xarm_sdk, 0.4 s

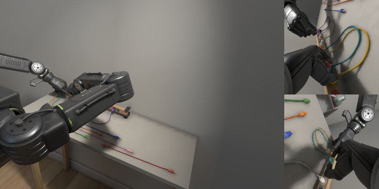R 568 44 75, 48 3 -88, 1 100 4, 10, tips 14 23 90, 14 56 91, 5 37 62, -9 34 55, -18 33 50. L 608 170 32, 48 -3 -87, 0 100 -4, 5, tips 15 -27 90, 15 -52 91, 5 -36 60, -8 -34 54, -18 -33 48. Base. Camera -144 -528 647, 84 23 -50, 35 -92 16
right.set_servo_cartesian([567.8, 43.7, 75.2, 177.5, 28.7, 178.3])
right.set_gripper_position(109)
right.move_thumb(14.4, 23.3, 90.4)
right.move_index(14.4, 56.0, 91.5)
right.move_middle(5.1, 36.6, 62.3)
right.move_ring(-8.6, 33.9, 55.5)
right.move_little(-18.2, 32.8, 50.0)
left.set_servo_cartesian([607.5, 170.5, 32.2, -177.6, 28.9, -178.8])
left.set_gripper_position(53)
left.move_thumb(15.1, -26.7, 90.0)
left.move_index(15.0, -52.5, 91.1)
left.move_middle(5.2, -36.2, 60.4)
left.move_ring(-8.0, -33.5, 53.9)
left.move_little(-18.0, -32.9, 47.8)
base.move(0.0, 0.0, 0.0)

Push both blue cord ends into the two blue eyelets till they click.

right.set_servo_cartesian([547.2, -22.7, 75.6, 178.2, 27.2, 161.1])
right.move_thumb(14.3, 23.4, 90.4)
right.move_index(14.3, 55.7, 91.4)
right.move_middle(4.8, 36.9, 62.9)
right.move_ring(-8.1, 33.5, 55.0)
right.move_little(-17.7, 32.8, 49.4)
left.set_servo_cartesian([573.9, 151.0, 58.4, -178.2, 27.8, -169.2])
left.set_gripper_position(114)
left.move_thumb(14.3, -22.6, 90.5)
left.move_index(14.1, -55.4, 91.9)
left.move_middle(5.2, -36.2, 62.4)
left.move_ring(-8.0, -33.7, 54.9)
left.move_little(-18.0, -32.9, 50.3)
